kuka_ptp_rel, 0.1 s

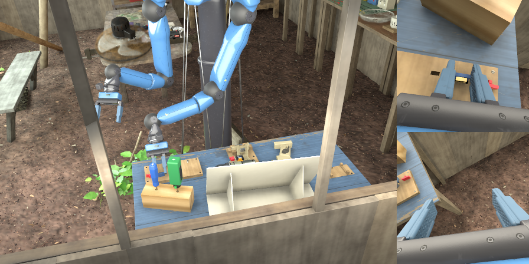R joints 25 -7 131 25 -86 150, 482 -302 1004, 68 14 -72, 20 -98 0, 94. L joints -39 21 67 -46 -75 -101, 591 1 859, 62 39 -68, 54 -84 0, 27. Torso joints 722. Base. Camera 1604 648 1854, -75 -34 -56, -37 93 -7

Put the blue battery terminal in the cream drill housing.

L: PTP_REL {A1 -0.02, A2 -0.18, A3 1.45, A4 0.22, A5 -0.89, A6 -0.92}
L: GRIP(0.0)
